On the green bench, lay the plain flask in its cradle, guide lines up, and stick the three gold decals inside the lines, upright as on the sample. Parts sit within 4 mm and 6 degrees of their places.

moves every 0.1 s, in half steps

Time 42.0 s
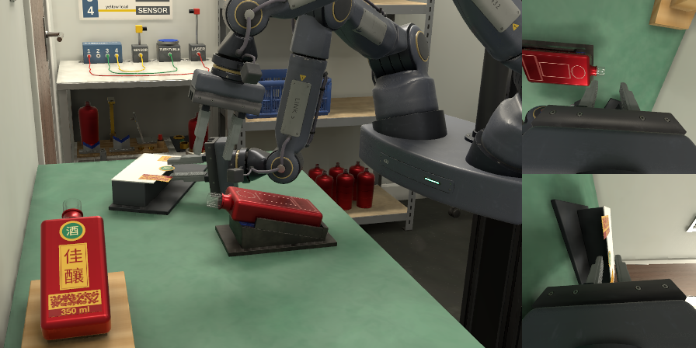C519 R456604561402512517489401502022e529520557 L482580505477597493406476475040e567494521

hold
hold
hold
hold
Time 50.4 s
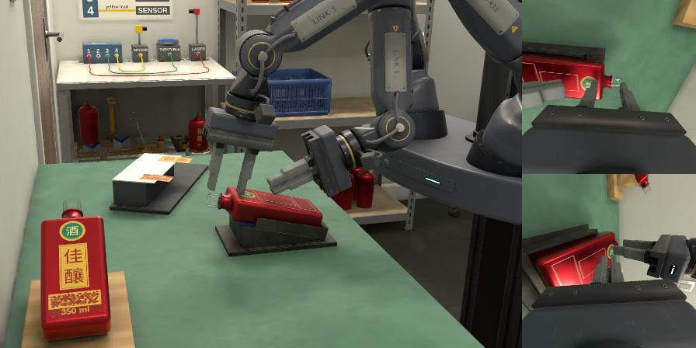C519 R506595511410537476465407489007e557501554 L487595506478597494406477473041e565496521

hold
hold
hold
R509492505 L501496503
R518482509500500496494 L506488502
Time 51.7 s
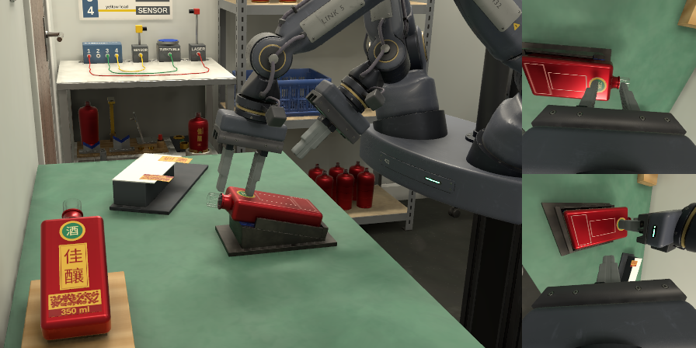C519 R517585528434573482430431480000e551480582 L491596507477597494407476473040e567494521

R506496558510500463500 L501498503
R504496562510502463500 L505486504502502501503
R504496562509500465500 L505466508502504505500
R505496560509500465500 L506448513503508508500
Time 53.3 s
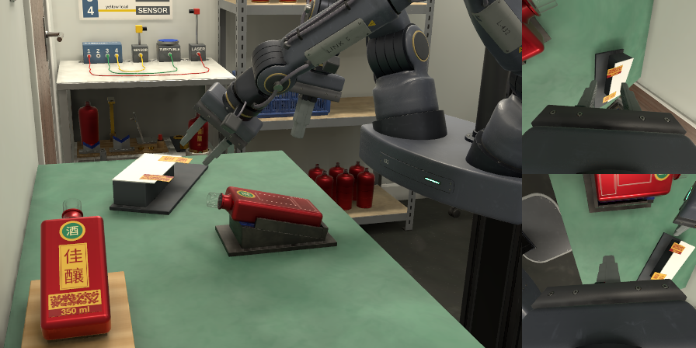C519 R519584551477597494406476475000e541476614 L471587536439571536427433509043e570501498

L476502534505514519500
L485500522503508514500
L493498512503504508500
hold
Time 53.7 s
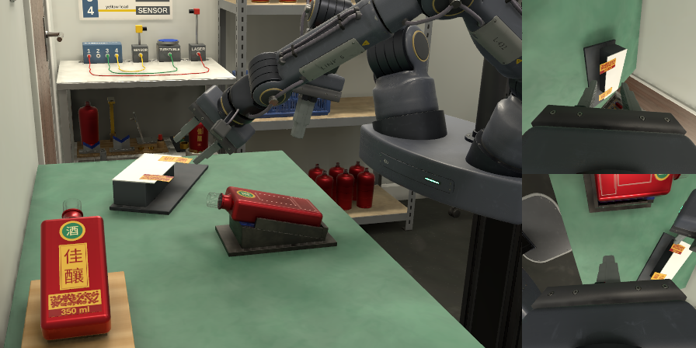C519 R519584551477597494406476475000e541476614 L467587540436564542433426511043e567508492

hold
hold
L501510503
L496522505
L490540509499502502500
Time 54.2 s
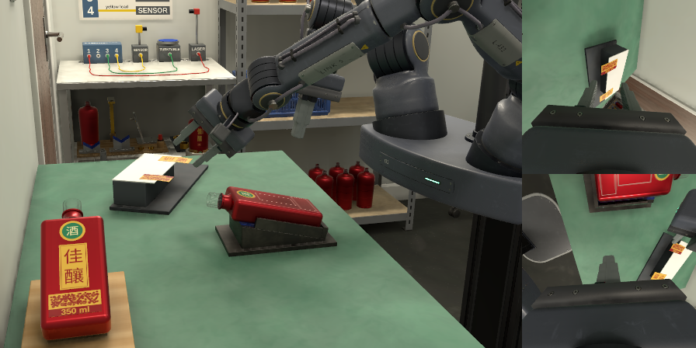C519 R519584551477597494406476475000e541476614 L467590540436565542433426511043e566510492

L482550513
L479554516
L475544516
L475528516
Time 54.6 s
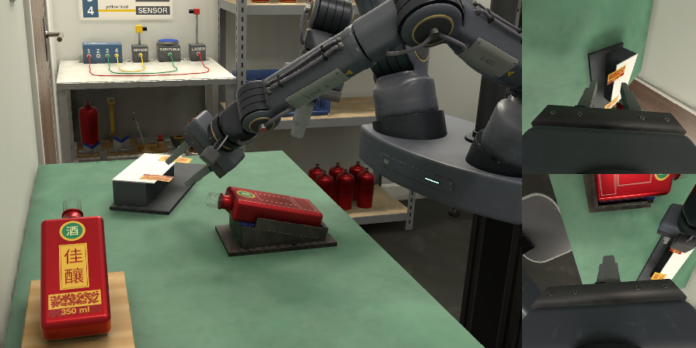C519 R519584551477597494406476475000e541476614 L462600543436564542434426512043e560519493

L473512515500502500500
L475502514
L480500512
L488498508
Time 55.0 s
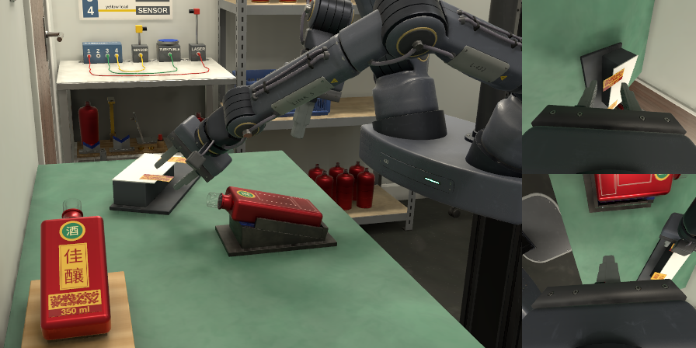C519 R519584551477597494406476475000e541476614 L457602546436564543434426513043e556523497

L496498505
L499498502
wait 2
L503498499500500500460
L503498499500500500460
L502498501500500500460
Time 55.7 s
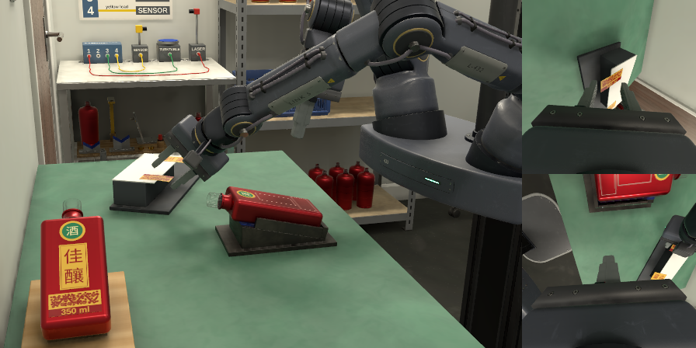C519 R519584551477597494406476475000e541476614 L456602546436564543434426512043e556523498

L502498501
hold
L503498499499500502469
hold
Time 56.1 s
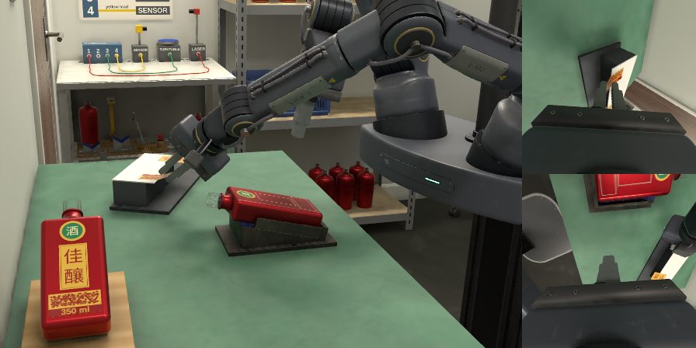C519 R519584551477597494406476475000e541476614 L456602546436564543434426513002e556523498

L499500502500500500500
hold
hold
hold
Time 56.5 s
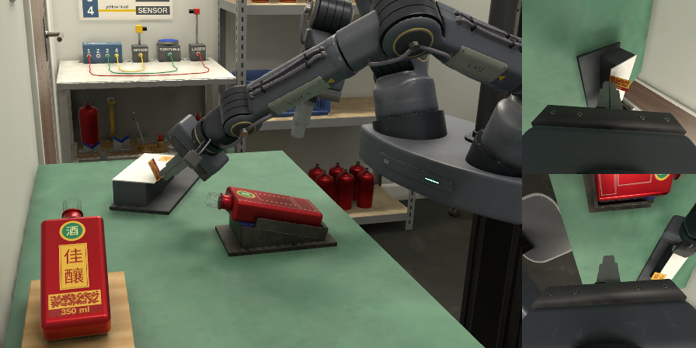C519 R519584551477597494406476475000e541476614 L456602546436564543434426513000e556523498

L502494501
L502488501
L499478502
L497472501
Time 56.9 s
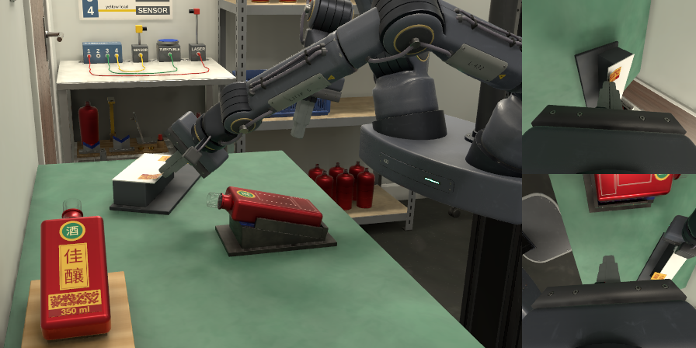C519 R519584551477597494406476475000e541476614 L455600546436564543434426512000e556522499

L497462501
L500454500
L508448497
L515448495
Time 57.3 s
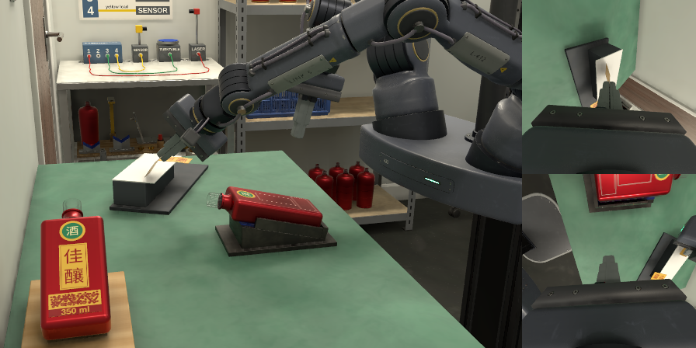C519 R519584551477597494406476475000e541476614 L455591546436564543434426513000e558516500

L517456494
L517470496
hold
L505494498
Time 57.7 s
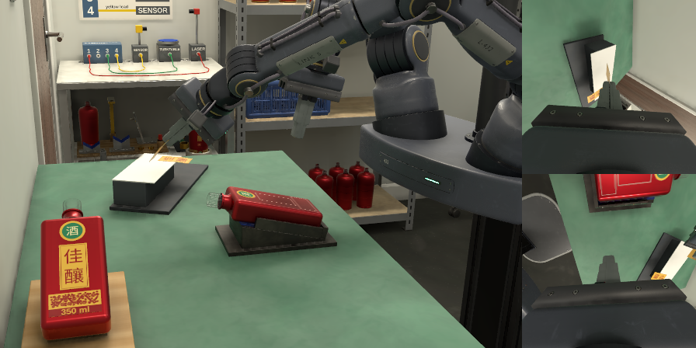C519 R519584551477597494406476475000e541476614 L458585545436564543434426513000e562510499

hold
hold
R509504488 L502494488500504500500
R516510476 L506490472497512501500e507518466
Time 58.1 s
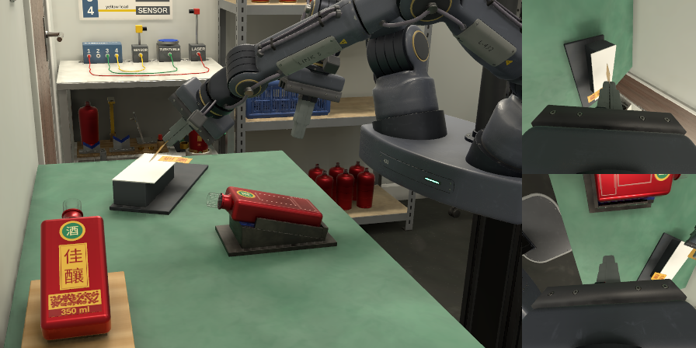C519 R519584551477597494406476475000e541476613 L458584544437564543434426513000e562511498

R527518457500498500500 L514484447495522502500
R536526441 L523482429494530504500
R541530432 L538478424494536504500
R540528436501500498500 L551478428494538504500
